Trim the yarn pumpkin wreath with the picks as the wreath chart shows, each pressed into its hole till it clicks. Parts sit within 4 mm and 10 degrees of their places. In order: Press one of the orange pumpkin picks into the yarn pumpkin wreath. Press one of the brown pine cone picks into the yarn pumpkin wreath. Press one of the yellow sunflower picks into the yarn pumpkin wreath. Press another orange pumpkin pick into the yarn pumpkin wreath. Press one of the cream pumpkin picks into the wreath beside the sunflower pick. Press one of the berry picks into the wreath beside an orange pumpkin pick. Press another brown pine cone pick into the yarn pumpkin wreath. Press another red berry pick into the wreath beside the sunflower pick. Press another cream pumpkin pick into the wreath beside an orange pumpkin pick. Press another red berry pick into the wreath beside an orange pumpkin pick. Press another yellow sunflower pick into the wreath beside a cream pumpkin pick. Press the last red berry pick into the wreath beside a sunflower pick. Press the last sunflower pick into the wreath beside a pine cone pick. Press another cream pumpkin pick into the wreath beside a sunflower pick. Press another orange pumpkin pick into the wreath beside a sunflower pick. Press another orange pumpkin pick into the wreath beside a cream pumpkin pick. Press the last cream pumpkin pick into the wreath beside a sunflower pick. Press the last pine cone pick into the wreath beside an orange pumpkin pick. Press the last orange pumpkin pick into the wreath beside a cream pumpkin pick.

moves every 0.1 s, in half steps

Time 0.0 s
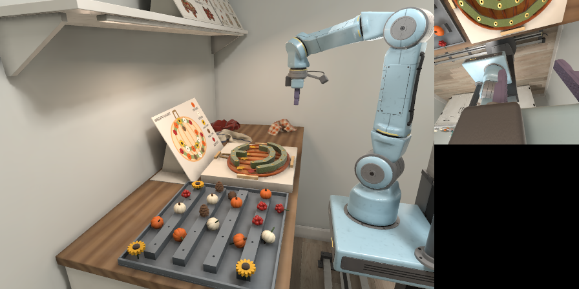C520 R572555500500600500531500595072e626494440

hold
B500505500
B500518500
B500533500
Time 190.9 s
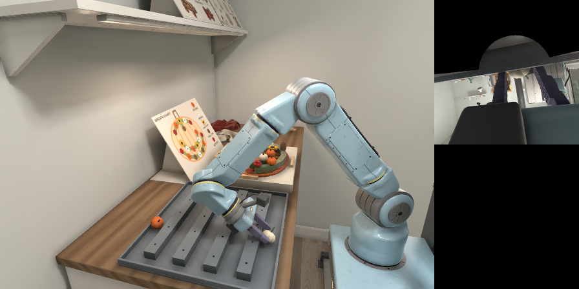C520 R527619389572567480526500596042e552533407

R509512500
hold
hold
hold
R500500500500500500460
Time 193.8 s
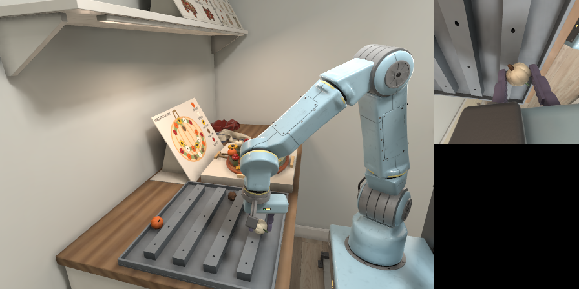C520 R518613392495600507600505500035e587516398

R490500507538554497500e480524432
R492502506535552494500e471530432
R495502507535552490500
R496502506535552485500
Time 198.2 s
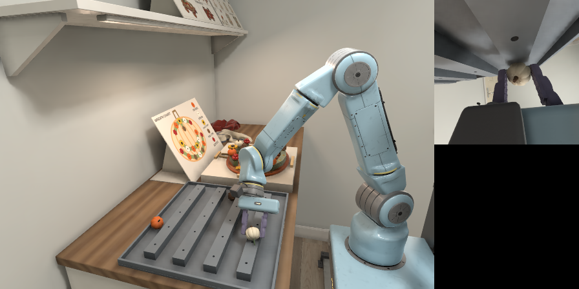C520 R513616391480577439595499468037e578517413

hold
hold
hold
hold
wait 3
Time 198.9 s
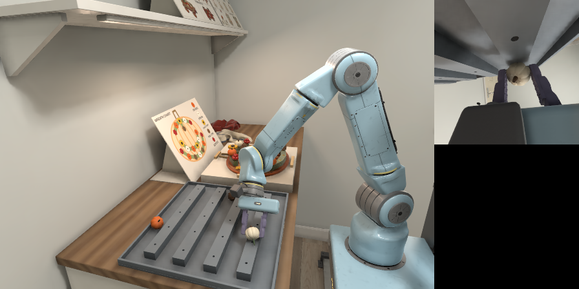C520 R513616391480577439595499468036e578517413

R503474505
R506448513504504500500
R517436539515512499500
R525440566523520498500
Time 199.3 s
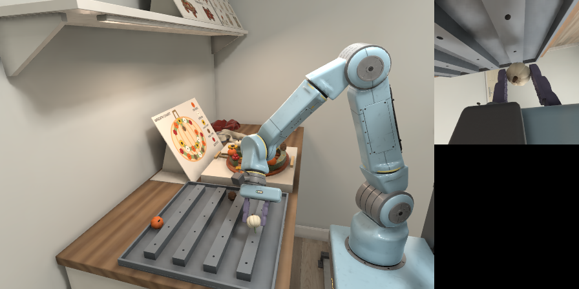C520 R514609393479579442594500466036e587514415

R536446592527524496500
R544454610529524495500
R550466620529524495500
R551474622528524493500
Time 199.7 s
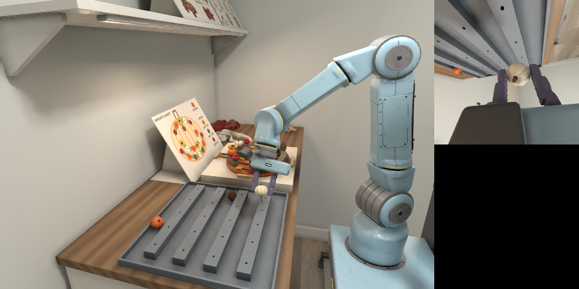C520 R522598414472589463587507451036e606510419

R551480622528522493500
R549482623529520490500
R551486624529520490500
R551490622527520491500
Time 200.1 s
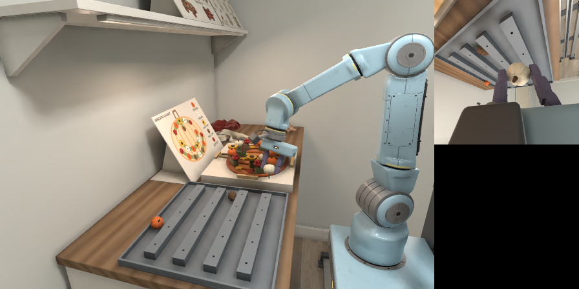C520 R534593444473596490578515439036e616510421

R551494624526520490500
R551496622526520490500
R551500622525520488500
R552502621525518488500
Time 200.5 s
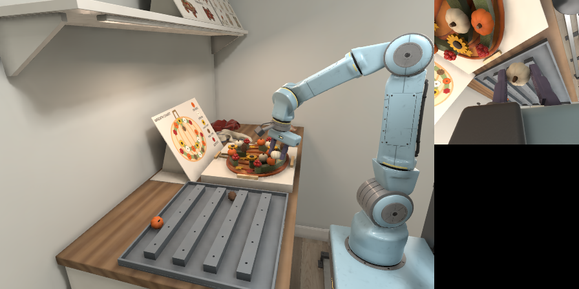C520 R543592468479597509570521432036e616510422

R551506622526518485500
R551508620526518485500
R548512612526518485500
R542514600523516484500
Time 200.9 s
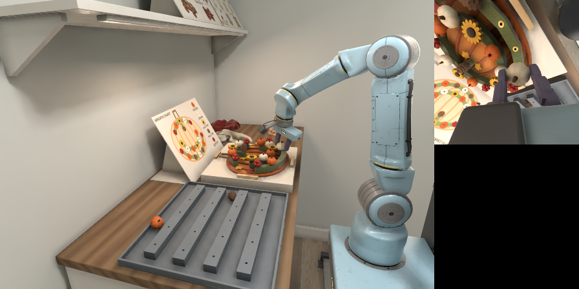C520 R556593497493595531562529427036e607510425

R536518583522514485500
R527522565518512487500e443510515
R519528544513510489500
R509530527509506491500
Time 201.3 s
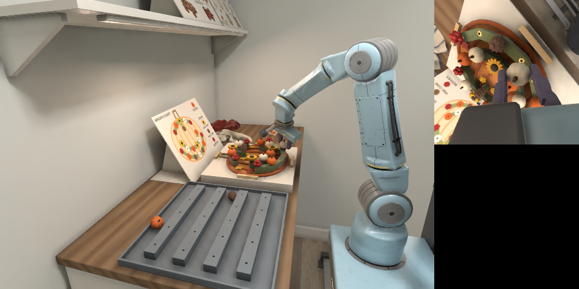C520 R561598512505590543558533426036e596512428

R506520513506504495500
hold
hold
hold
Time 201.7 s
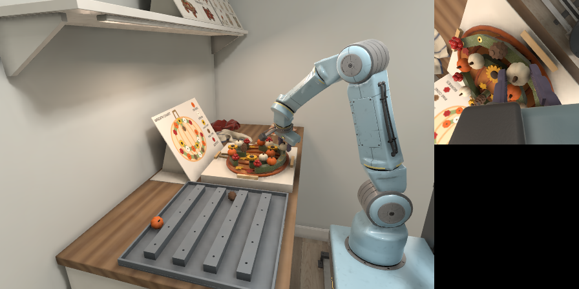C520 R562600513508589546558534425036e592513429

R499502498
R496504495
R496506497
R499508498
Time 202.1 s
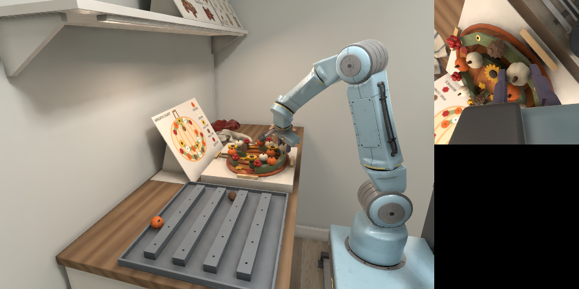C520 R562601513508589546558534425036e592513429

R500512500
R500512500
R500508500
hold
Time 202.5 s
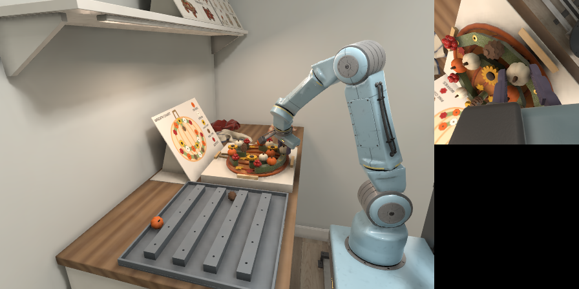C520 R562603513508589546558533425036e591514429

hold
R500512500
R500522500
R500524500
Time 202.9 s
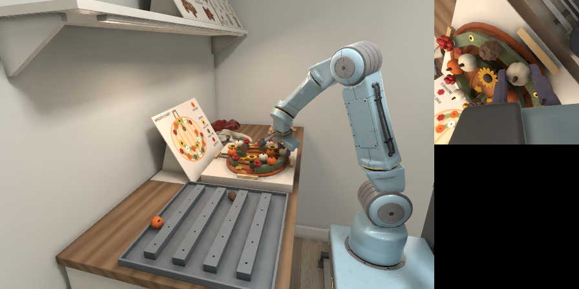C520 R562606513508589546558533425036e589514430

R500520500
R500520500
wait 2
R500506500
R500494500
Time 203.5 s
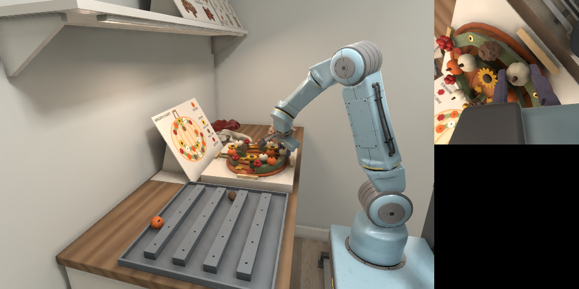C520 R562606513508588546557534425035e589514430

R500492500
hold
hold
R500498500499498498510
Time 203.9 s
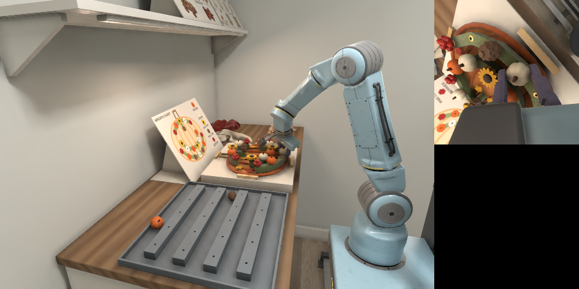C520 R562605513508589546557534425036e589514430

R500498500499500498506
hold
hold
R500496500
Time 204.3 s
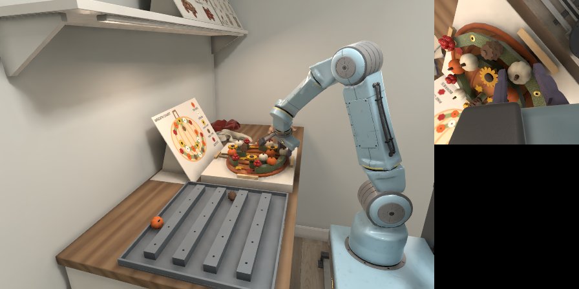C520 R562605513508589546558533425042e589514430

R502476495498498501500
R500456487496494502500
R474452464485476501500
R442464444470458499500
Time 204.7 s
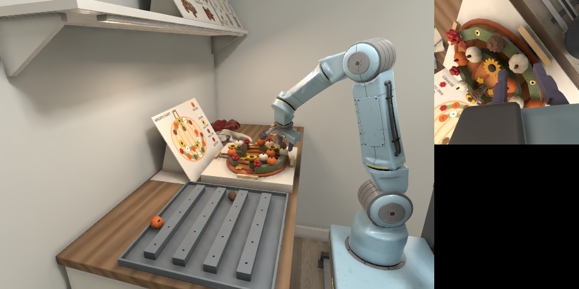C520 R561598510506590543561531427042e597512428

R419476426464450495500
R406486412465446492500
R400494404465446488500
R402500403468446484500
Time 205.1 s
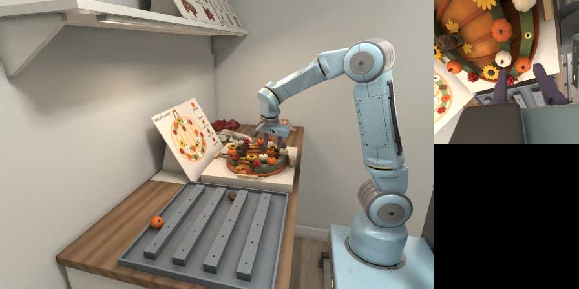C520 R541593490499599517588509454042e594512427

R403508405471446481500
R404514402472446478500
R405520401474446475500
R411526403478444473500
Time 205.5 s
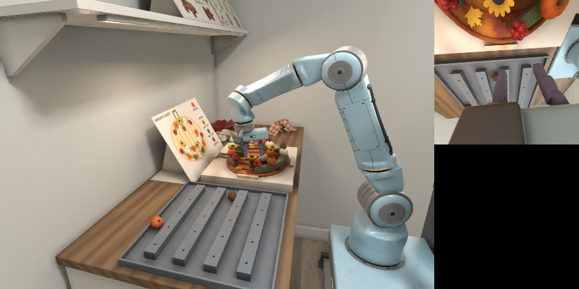C520 R520595469513599499599487493042e578518427

R417532407482444473500
R425538414484444472500
R438544428489448472500
R452550443492454475500
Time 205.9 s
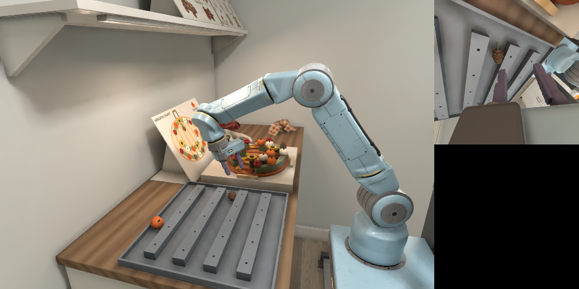C520 R506602452533594497590470532042e558528425

R471552463496466482500
R485548478497476488500
R493530490499488494500
hold
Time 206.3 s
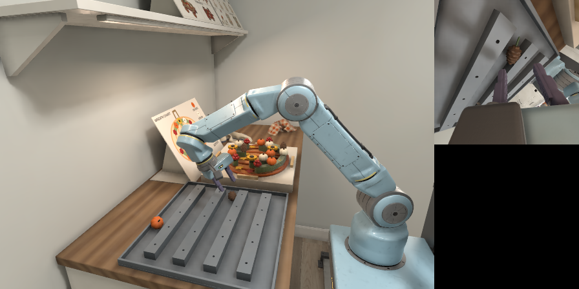C520 R500612444545589503575461552042e549535423

R500500500500500500500
hold
R502502499500498500500
R507510497500488500500
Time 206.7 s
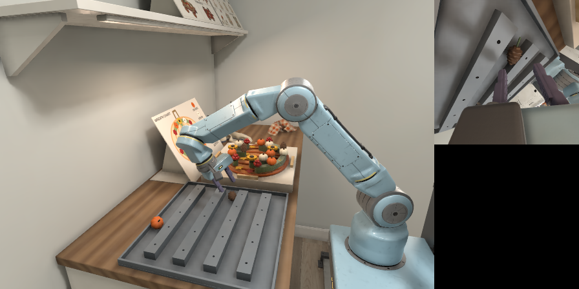C520 R500613444545589503575460553042e549535423

R513520496500480500500
R517530498500486500500
R517536503
R513534505
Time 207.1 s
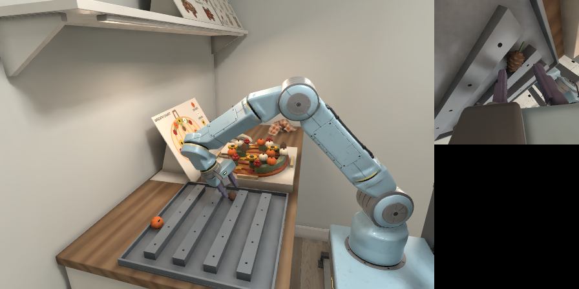C520 R503618444544589508569460560042e550534422

R512526503
R508514503
R506506504
R504502503
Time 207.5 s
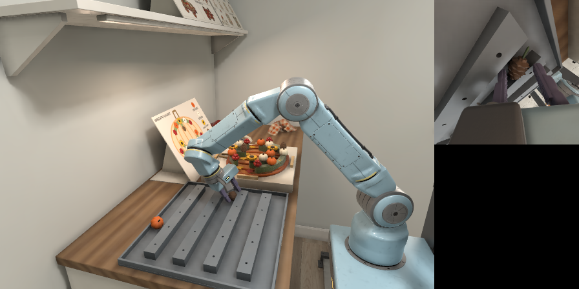C520 R505623445544589508569460560042e549535422

hold
hold
R500500500500500500460
R500500500500500500460
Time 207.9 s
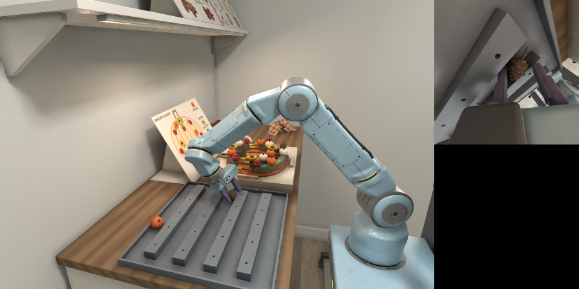C520 R505623445544589508569460560038e549535422

R500500500500500500460
hold
R500500500
hold
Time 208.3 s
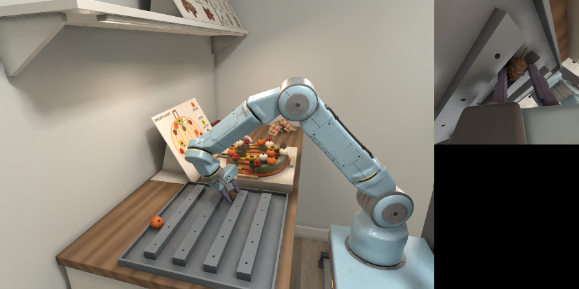C520 R505623445544589508569460560034e549535422

hold
R502474499498502501500
R502450495499506503500
R504446480501518511500
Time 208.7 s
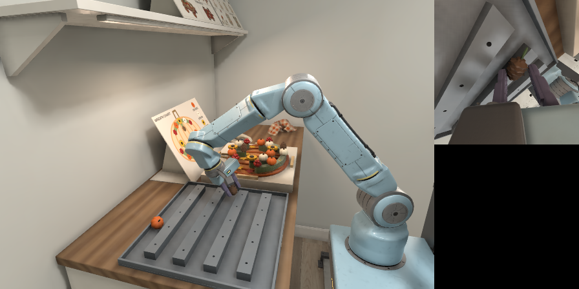C520 R506617444544590506571461559034e552532422

R506456462502532517500
R509476455502536517500
R510498457503534516500
R507514468504528513500
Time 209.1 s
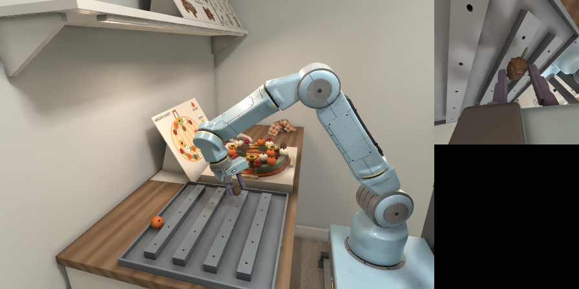C520 R508612435531595498589471535034e561526419

R505520478503520510500
R501524488501512506500
R501522497
R500512500
